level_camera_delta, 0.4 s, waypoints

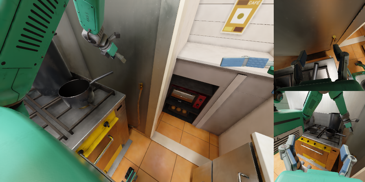R 220 106 178, -99 15 8, 11 16 98, 116. L -115 259 589, 32 78 54, 83 5 -56, 77. Base. Head 30 42. Camera 1382, 0 67 74, 100 0 0

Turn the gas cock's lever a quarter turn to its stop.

R501500500 L554505504503503519497 B500500500
